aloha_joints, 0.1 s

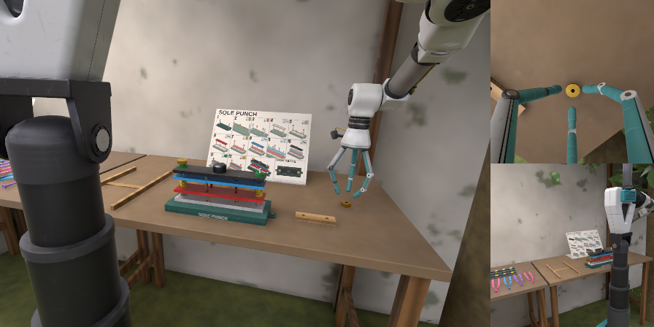R joints 36 83 -66 74 -87 60 -103, 385 -613 53, -1 0 -100, 3 -100 -1, 43, tips 0 -28 199, 24 14 200, -24 14 200. Torso joints 487. Base. Camera -338 -275 351, 96 -1 -29, 0 -100 4
[0.628, 1.452, -1.143, 1.291, -1.525, 1.054, -1.793, 0.25, 0.000, -0.028, 0.199, 0.024, 0.014, 0.200, -0.024, 0.014, 0.200, 0.487, 0.000, 0.000, 0.000]

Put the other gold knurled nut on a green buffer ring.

[0.613, 1.435, -1.151, 1.269, -1.530, 1.025, -1.813, 0.25, 0.000, -0.028, 0.199, 0.024, 0.014, 0.200, -0.024, 0.014, 0.200, 0.487, 0.000, 0.000, 0.000]
